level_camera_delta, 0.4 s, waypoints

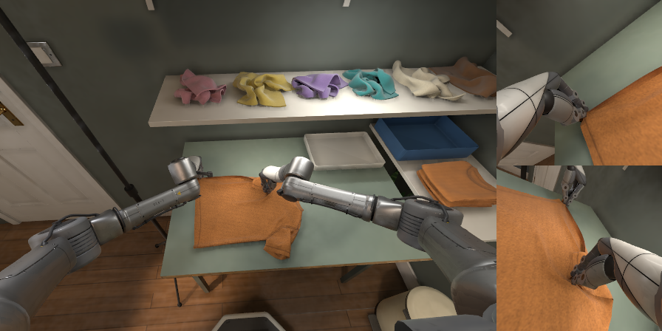R 82 750 504, 0 100 0, -71 0 70, 0, tips 17 43 136, 26 55 136, 7 55 137, -11 51 131. L -213 745 572, -1 100 9, 8 9 -99, 0, tips 18 -46 134, 26 -53 135, 6 -52 136, -11 -52 131. Base. Camera 1574, 0 76 65, 100 0 0

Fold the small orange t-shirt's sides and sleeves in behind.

R503470503500506500500t502520493i497491497m500493496r500500500 L500490495505500500500t505462477i492524487m499514492r500499500
